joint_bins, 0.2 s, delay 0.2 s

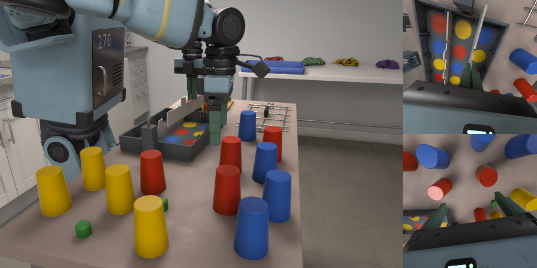R joints 110 58 -114 97 -85 76 -138, 458 -366 158, 0 0 -100, -8 -100 0, 110. L joints 106 13 -110 107 -86 67 -13, 351 -4 137, -1 -5 -100, 97 -25 0, 2. Torso joints 516. Base. Camera 483 -963 386, -10 92 -37, 99 10 -1

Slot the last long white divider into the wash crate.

128 128 128 128 128 128 128 255 127 126 128 127 127 128 128 0 128 128 128 128
